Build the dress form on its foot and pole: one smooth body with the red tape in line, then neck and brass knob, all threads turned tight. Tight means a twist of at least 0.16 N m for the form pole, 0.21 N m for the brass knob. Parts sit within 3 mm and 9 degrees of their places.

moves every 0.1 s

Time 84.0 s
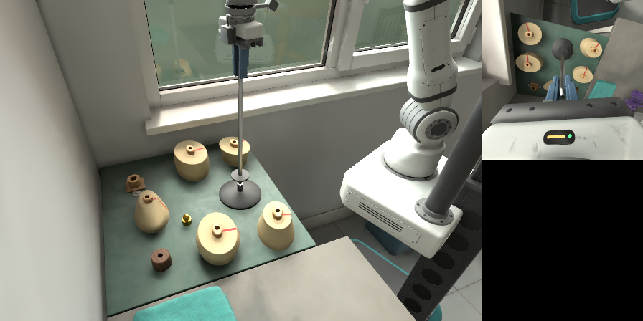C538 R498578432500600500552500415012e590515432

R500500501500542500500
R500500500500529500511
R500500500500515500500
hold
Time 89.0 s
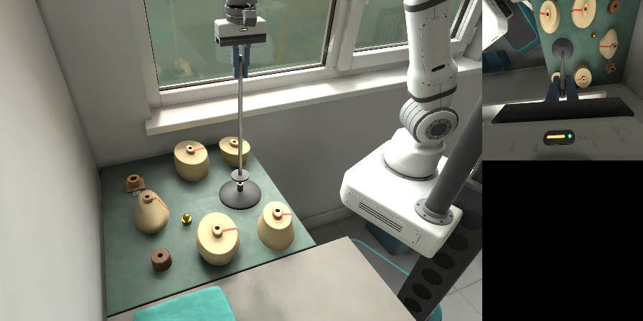C538 R498578432500600500405500470012e590515432

R500500500500556500500
R499500500500556500500
R500500500500556500500
R500500500500556500500
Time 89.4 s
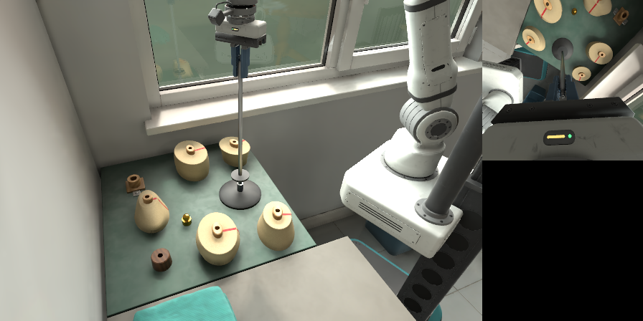C538 R498578432500600500419500559012e590515432

R499500500500556500500
R499500500500556500500
R499500500500553500500
R499500500500536500500
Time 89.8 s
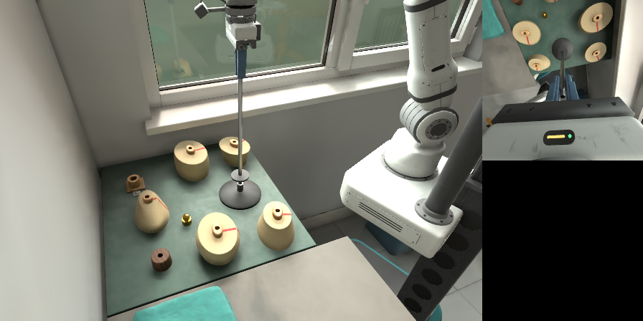C538 R498578432501600500477500597012e590515432

R499500500500517501500
hold
hold
hold
R499500501500500500529
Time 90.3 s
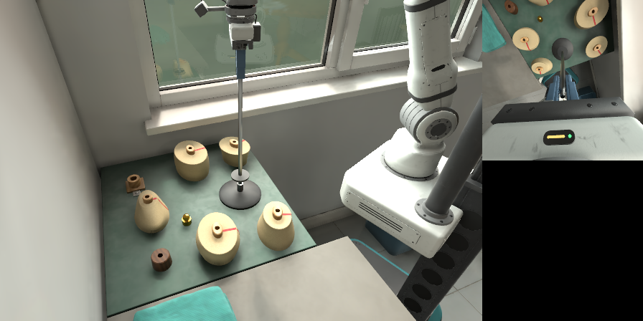C538 R498578432500600500492500600012e590515432

hold
hold
R500500500
hold
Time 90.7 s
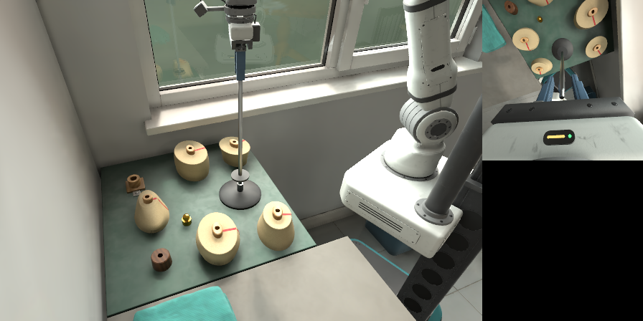C538 R497578432500600500492500600039e590515432

hold
hold
hold
R504499500500499501500
R511499502500498502500
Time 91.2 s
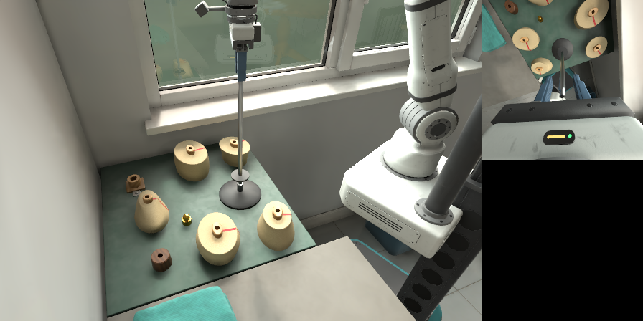C538 R498578432500600500492500600041e591514432

R517500504499496503500
R518502506499494505500
R516507508499491507539
R514512510498487509500
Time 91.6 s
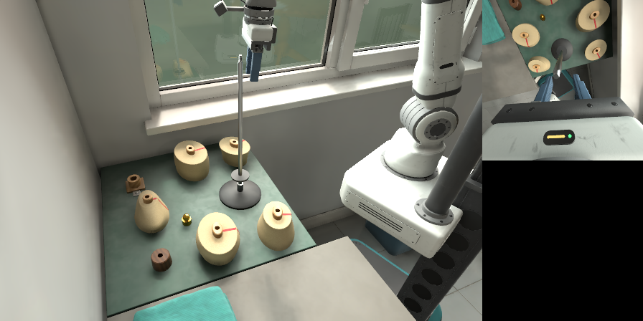C538 R506580435491600498480500598041e602511433

R511517511498485510500
R508521511497484510500
R504526510496484509500
R501530508496484509500
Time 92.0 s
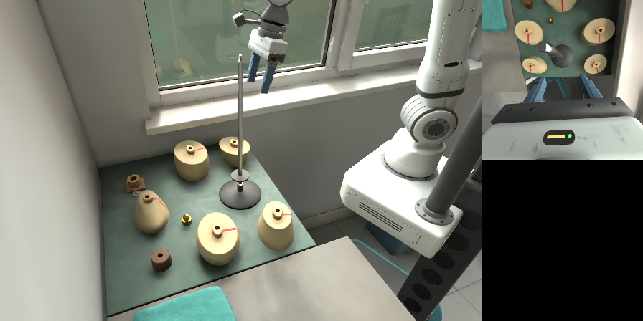C538 R509590439478597489458501591072e611509434

R498534506496483509500
R496537503496483508500
R493540502495483507500
R491542500494483506500
